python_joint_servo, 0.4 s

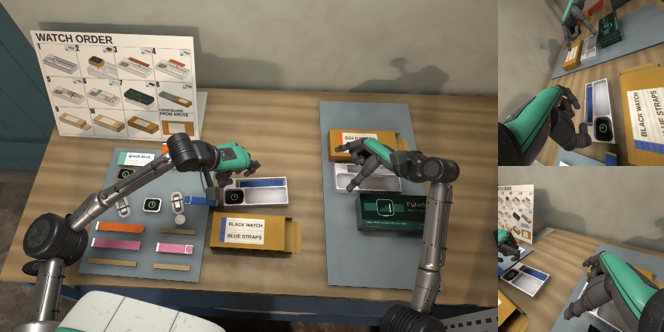R joints 69 56 -17 74 97 -85 7, 615 -351 112, -13 62 -77, 98 20 -1, 66, tips 15 -8 124, 15 101 125, 7 43 75, -10 40 66, -22 39 60. L joints 99 17 -66 84 77 -72 4, 584 -88 80, -1 -2 -100, -50 87 -2, 18, tips 16 -23 106, 17 -69 108, 6 -44 74, -10 -40 66, -22 -39 60. Torso joints 118. Base. Camera 186 -154 907, 47 4 -88, 6 -100 -2
right.servo_j([1.203, 0.980, -0.305, 1.297, 1.688, -1.478, 0.126])
right.gripper.move(0.066)
right.move_thumb(0.015, -0.008, 0.124)
right.move_index(0.015, 0.101, 0.125)
right.move_middle(0.007, 0.043, 0.075)
right.move_ring(-0.010, 0.040, 0.066)
right.move_little(-0.022, 0.039, 0.060)
left.servo_j([1.729, 0.289, -1.155, 1.462, 1.352, -1.261, 0.066])
left.gripper.move(0.018)
left.move_thumb(0.016, -0.023, 0.106)
left.move_index(0.017, -0.069, 0.108)
left.move_middle(0.006, -0.044, 0.074)
left.move_ring(-0.010, -0.040, 0.066)
left.move_little(-0.022, -0.039, 0.060)
torso.move(0.118)
base.move(0.000, 0.000, 0.000)

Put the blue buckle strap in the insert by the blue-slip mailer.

right.gripper.move(0.065)
right.move_ring(-0.010, 0.040, 0.067)
right.move_little(-0.021, 0.039, 0.059)
left.servo_j([1.704, 0.281, -1.091, 1.370, 1.534, -1.337, -0.328])
left.move_middle(0.006, -0.044, 0.075)
